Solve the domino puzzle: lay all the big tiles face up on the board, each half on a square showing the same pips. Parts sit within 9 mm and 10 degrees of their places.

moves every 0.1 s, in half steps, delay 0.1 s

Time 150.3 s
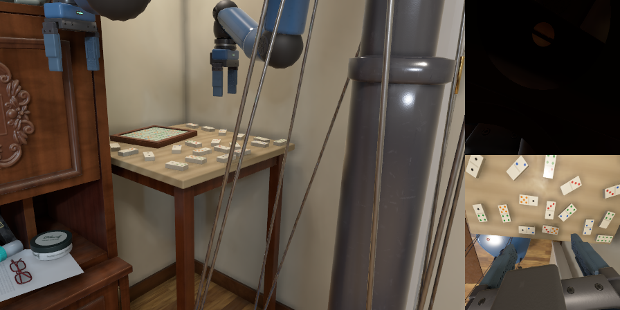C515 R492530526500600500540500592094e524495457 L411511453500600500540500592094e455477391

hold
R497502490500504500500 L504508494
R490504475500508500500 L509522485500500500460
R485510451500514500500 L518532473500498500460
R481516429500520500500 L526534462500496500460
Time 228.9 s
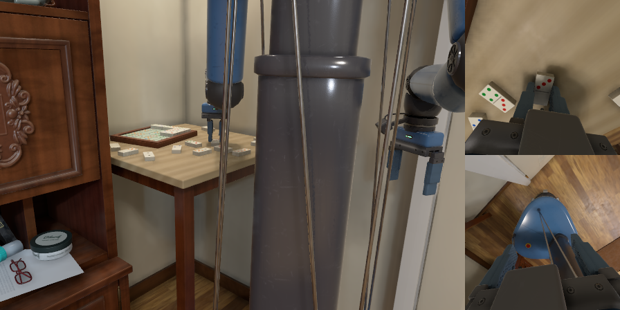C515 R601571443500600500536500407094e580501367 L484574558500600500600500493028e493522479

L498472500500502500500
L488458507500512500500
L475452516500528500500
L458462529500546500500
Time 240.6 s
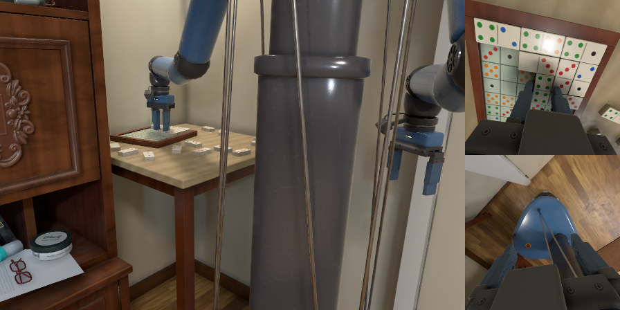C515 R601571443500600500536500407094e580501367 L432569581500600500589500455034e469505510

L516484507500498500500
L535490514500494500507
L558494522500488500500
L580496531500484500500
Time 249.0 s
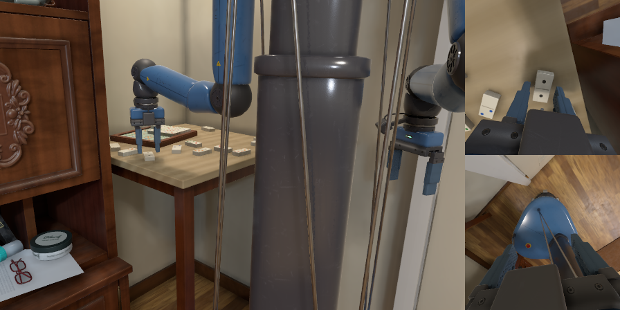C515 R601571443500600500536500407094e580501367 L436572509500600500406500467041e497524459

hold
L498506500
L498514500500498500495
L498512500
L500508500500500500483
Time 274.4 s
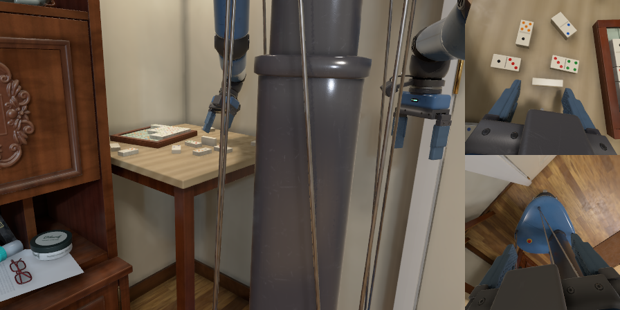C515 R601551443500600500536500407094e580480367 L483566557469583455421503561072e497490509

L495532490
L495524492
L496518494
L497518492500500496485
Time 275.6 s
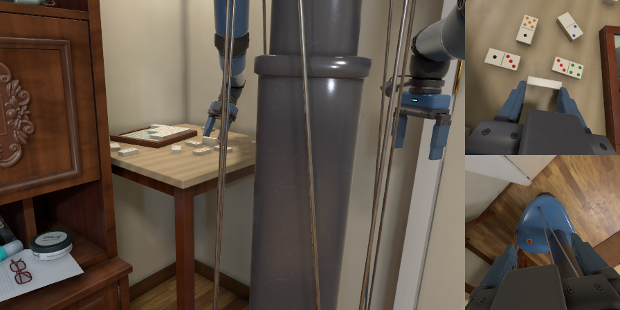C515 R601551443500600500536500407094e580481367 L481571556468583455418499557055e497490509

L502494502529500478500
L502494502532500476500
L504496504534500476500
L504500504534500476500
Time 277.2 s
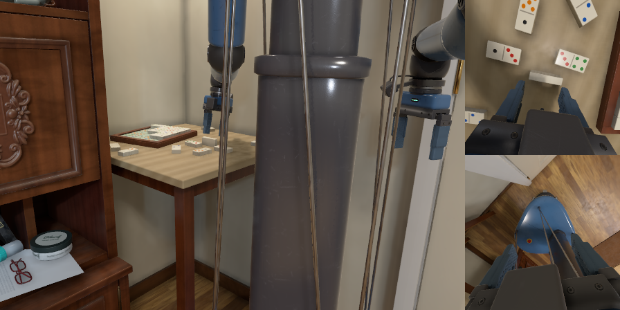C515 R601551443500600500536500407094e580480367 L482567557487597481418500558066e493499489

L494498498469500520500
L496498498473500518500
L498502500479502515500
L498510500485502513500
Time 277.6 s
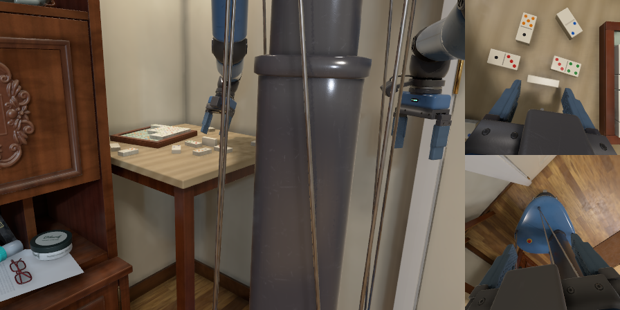C515 R601551443500600500536500407094e580480367 L481567556472587460418500558071e496493503

L496518496490500507500
L495522492496500502495
L495520492
L496514494
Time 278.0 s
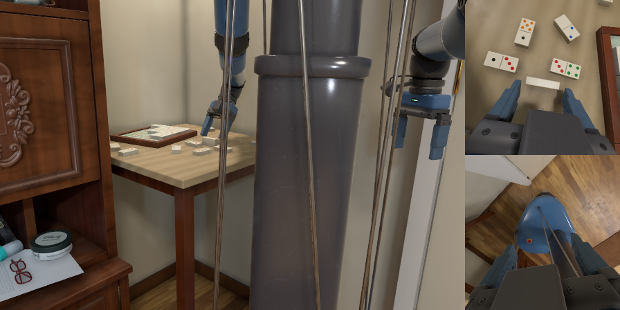C515 R601551443500600500536500407094e580480367 L481571556466582453419500558071e497489511

L496508496
L498504498500500500485
hold
L500502500
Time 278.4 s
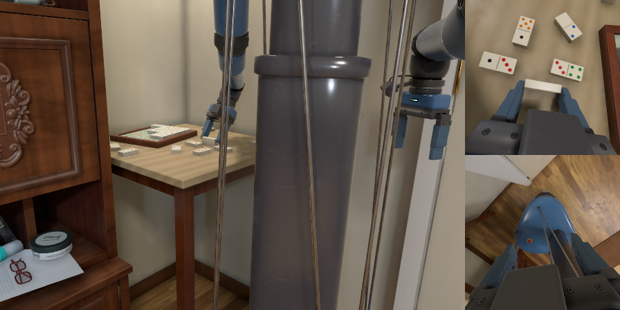C515 R601551443500600500536500407094e580480367 L480573555466582453419500558058e497489511

hold
L500502500502500498500
L500500500506500496490
L502496502511500491500
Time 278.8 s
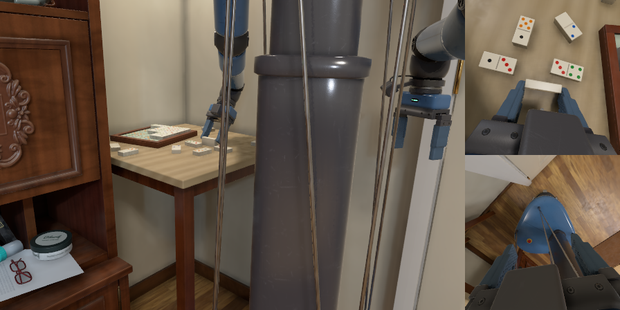C515 R601551443500600500536500407094e580480367 L480573555467582454419500558058e496489511

L502494502517500487500
L502494502523500482500
L504496502531500480500
L504496504535500478500
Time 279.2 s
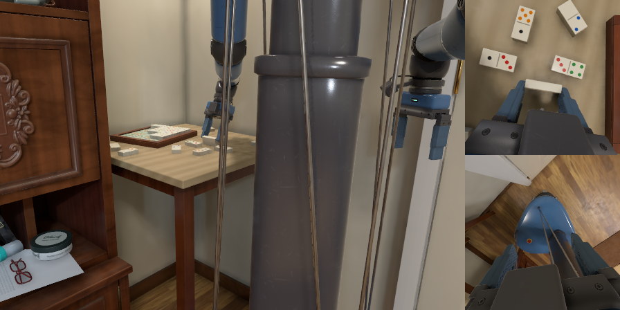C515 R601551443500600500536500407094e580481367 L480572556477592467419500559058e495495500

L502496504534500476500
L502496504534500474500
L504498504534500474500
L504498506534500476500
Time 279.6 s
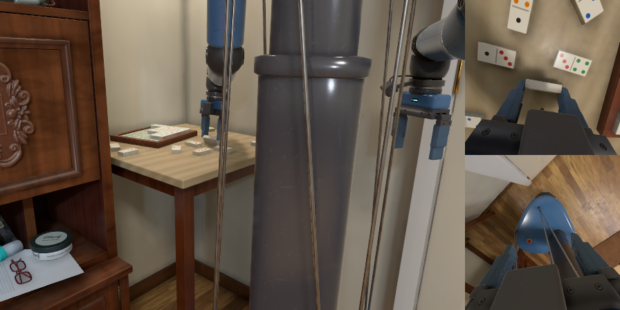C515 R601551443500600500536500407094e580481367 L481571556495600493419500559058e492501483

L504498504534500476500
L504500504534500476500
L504500504534500476500
L502500504534500476500
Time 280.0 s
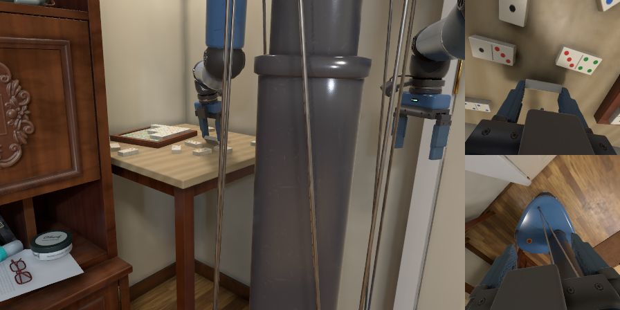C515 R601551443500600500536500407094e580481367 L482571557514597520419500558058e492503470

L502502504534500476500
L504502504534500476500
L504502502534500476500
L504504502534500476500
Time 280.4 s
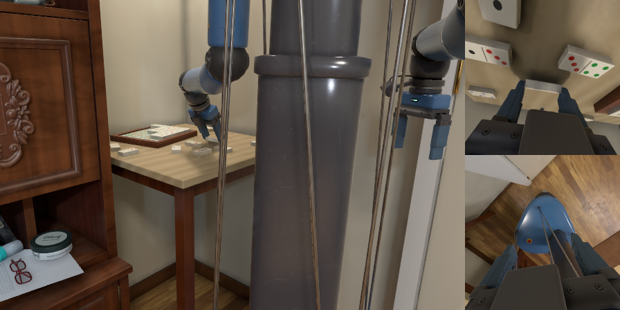C515 R601551443500600500536500407094e580481367 L483571558532584544419500559058e494503461

L504506504534500476500
L502506502532500476500
L500504502525498482500
L500504502517498487500
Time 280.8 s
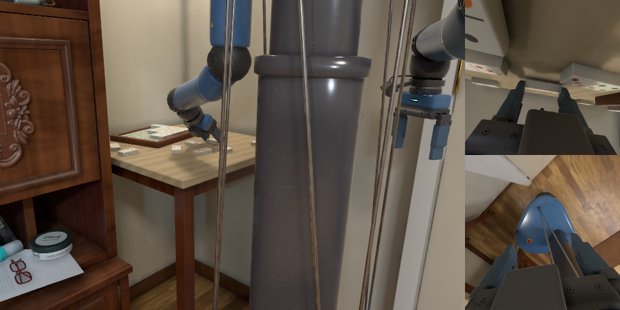C515 R601551443500600500536500407094e580481367 L483572558545564563419500558058e496503459

L502504502510500493500
L502502500506502498514
hold
hold
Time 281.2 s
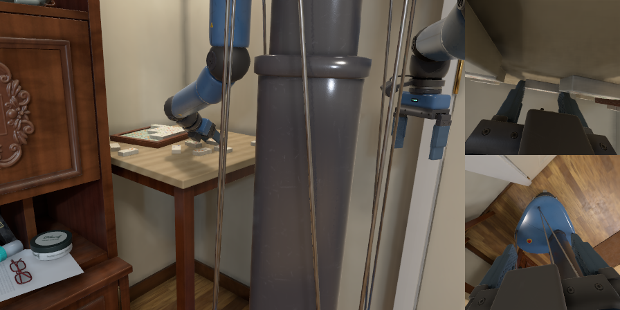C515 R601551443500600500536500407094e580480367 L484573559548557567419500558058e495503460

hold
hold
hold
L500496500
L498488496
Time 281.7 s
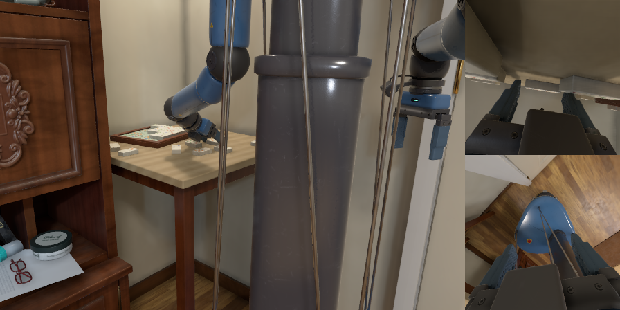C515 R601551443500600500536500407094e580481367 L484573559548557567419500558072e495503460

L495482492498500500500
L498486494494500502500
L500494500488500507500
L502500502481500513500
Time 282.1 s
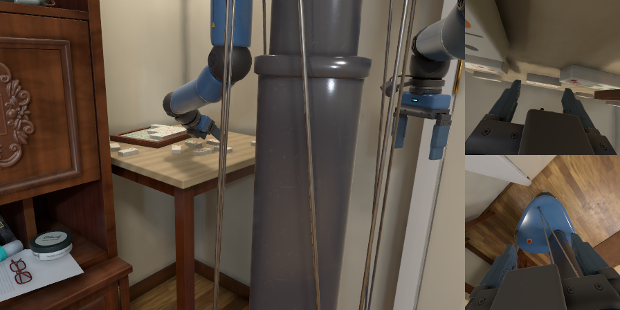C515 R601551443500600500536500407094e580481367 L483570558547559566419500558072e496503458

L500502502475500518500
L500502502469500522500
L500502502466500526500
L500502502464500526500
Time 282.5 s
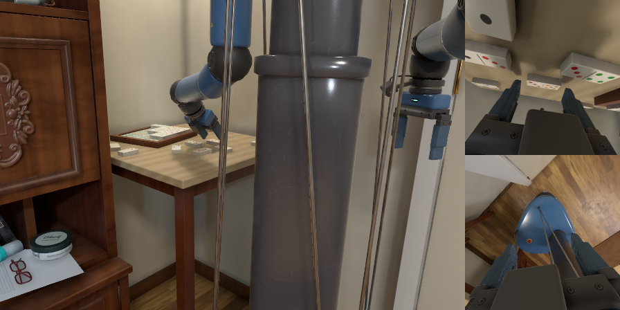C515 R601551443500600500536500407094e580481367 L483571558539576553419500558072e496503459

L502502500464500526500
L500500502464500526500
L500502502464500526500
L500502502464500524500
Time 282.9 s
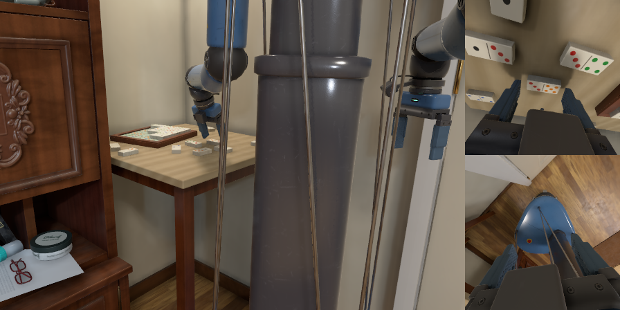C515 R601551443500600500536500407094e580481367 L483571558521593529419500558072e493503465

L500500500465500522500
L500500500473500520500
L502500500481500513500
L502500500488500507500
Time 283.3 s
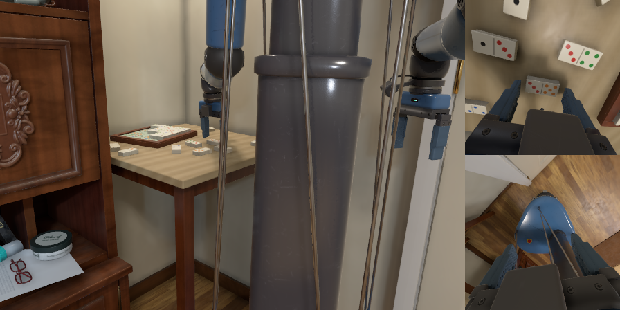C515 R601551443500600500536500407094e580480367 L483571559504600505419500558072e492502477

L500500500
hold
L500500500500500500500
hold
hold
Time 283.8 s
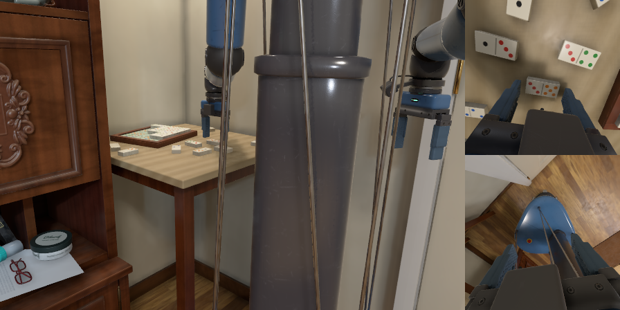C515 R601551443500600500536500407094e580480367 L484571559500600500419500558072e492501480

L500484500500512500500
L500468500500528500469
L500470500500546500500
L500482500500562500500
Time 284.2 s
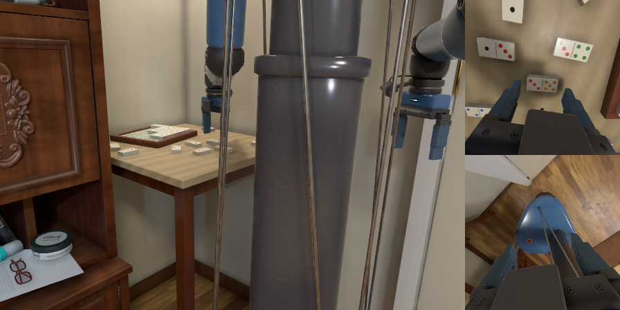C515 R601551443500600500536500407094e580481367 L484567559500600500428500570072e492502480

L500492500500578500500
L500498500500586500500
L500502500500590500500
L500506500500590500500
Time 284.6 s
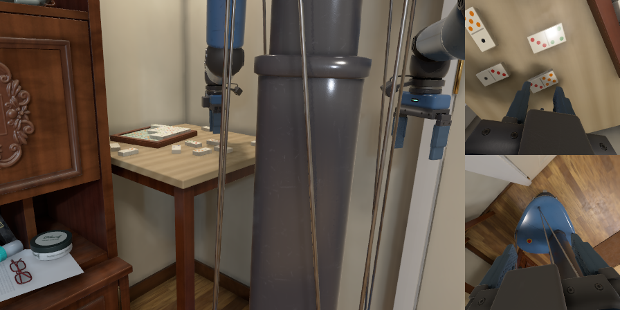C515 R601551443500600500536500407094e580481367 L484566559500600500481500598041e492502479

L500514502500586500500
L500520502500582500500
L502520500500566500500
L502516500500548500500
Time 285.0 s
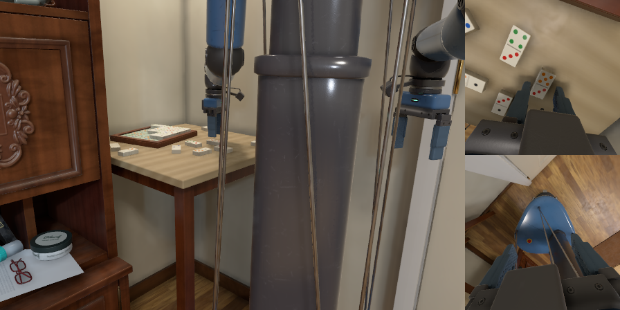C515 R601551443500600500536500407094e580481367 L484569559500600500543500590041e492501480

L500512500500528500500
L500506500500510500500
L500502500500502500500
hold
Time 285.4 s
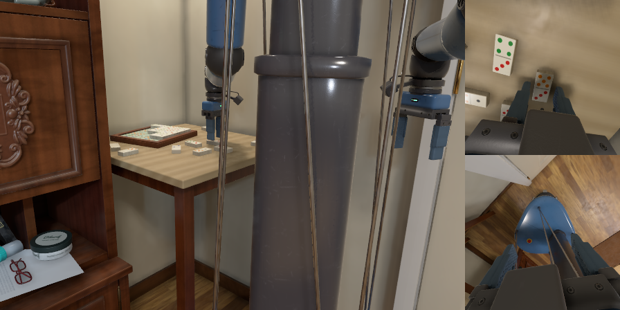C515 R601551443500600500536500407094e580481367 L484571559500600500558500581041e492501480

hold
L500506500
L500514500500500500495
L500512500
L500506500500500500484
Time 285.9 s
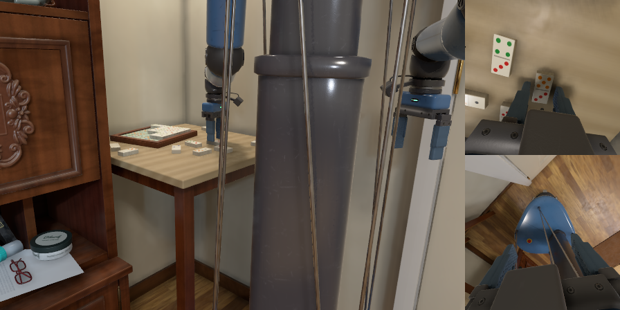C515 R601551443500600500536500407094e580481367 L484573559500600500558500581041e492501481

hold
L500500500500500500494
hold
L500498500
L500486500
